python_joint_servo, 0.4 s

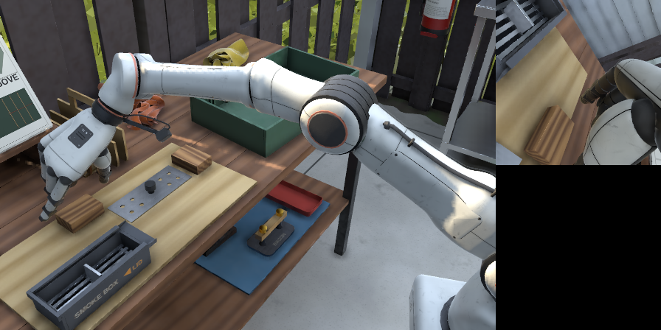R joints 15 57 44 22 70 -125, 889 -94 77, 36 -13 -92, 38 92 1, 91, tips 21 -11 176, 21 141 179, 9 62 105, -14 57 94, -31 55 85. Torso joints 459. Camera 349 583 750, 19 -78 -60, -97 -24 0
arm.servo_j([0.265, 0.989, 0.763, 0.385, 1.222, -2.181])
arm.gripper.move(0.091)
arm.move_thumb(0.021, -0.011, 0.176)
arm.move_index(0.021, 0.141, 0.179)
arm.move_middle(0.009, 0.062, 0.105)
arm.move_ring(-0.014, 0.057, 0.094)
arm.move_little(-0.031, 0.055, 0.085)
torso.move(0.459)

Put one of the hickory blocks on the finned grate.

arm.servo_j([0.266, 0.977, 0.825, 0.430, 1.165, -2.201])
arm.gripper.move(0.069)
arm.move_thumb(0.021, 0.005, 0.177)
arm.move_index(0.021, 0.127, 0.178)
arm.move_little(-0.030, 0.056, 0.085)
